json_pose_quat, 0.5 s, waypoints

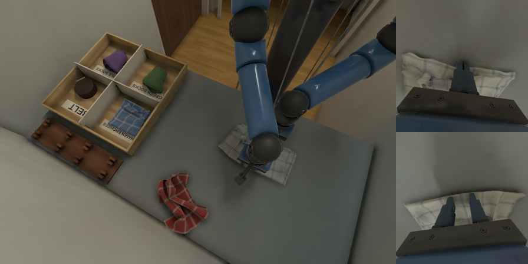R 449 62 28, -6 0 -100, 2 -100 0, 33. L 326 79 17, 12 0 -99, 3 100 0, 2. Base. Camera 664 9 731, -30 -22 -93, -50 86 -4
{"right": {"position": [0.449, 0.062, 0.028], "rotation": [0.001, 1.000, 0.009, -0.028], "gripper": 0.033}, "left": {"position": [0.326, 0.079, 0.017], "rotation": [0.060, 0.014, 0.998, -0.001], "gripper": 0.002}, "base": [0.000, 0.000, 0.000]}

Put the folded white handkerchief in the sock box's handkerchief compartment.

{"right": {"position": [0.450, 0.063, 0.016], "rotation": [0.000, 1.000, 0.009, -0.027]}, "left": {"position": [0.326, 0.080, 0.016], "gripper": 0.000}}
